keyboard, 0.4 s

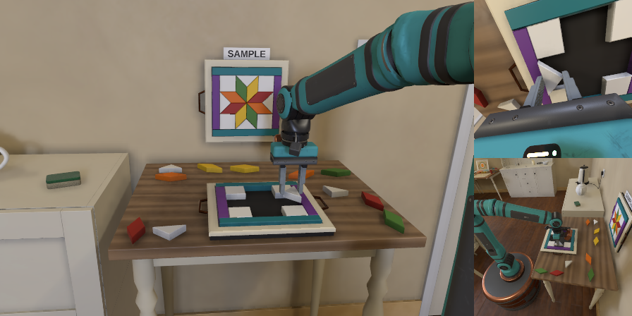R 146 362 848, -1 100 0, -100 -1 -9, 37. Base. Camera 424, 0 31 95, 100 -1 0

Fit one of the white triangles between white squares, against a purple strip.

> d2 f13 x36
